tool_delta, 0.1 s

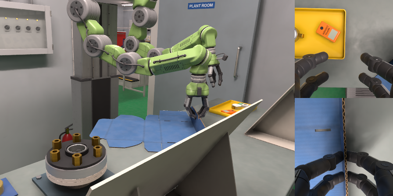R 223 333 939, 4 100 0, 100 -4 -3, 0, tips 18 -5 143, 18 7 143, -18 8 143, -18 -4 143. L 346 236 1155, 19 96 -18, -69 0 -73, 50, tips 18 33 147, 18 -32 146, -18 -33 147, -18 33 146. Base. Camera 1269, 1 27 96, 100 -5 0

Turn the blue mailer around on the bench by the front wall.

R468507501499499526500t500517490i500473483m500472482r500527483 L500500500500500500501t500500500i500500500m500500500r500500500
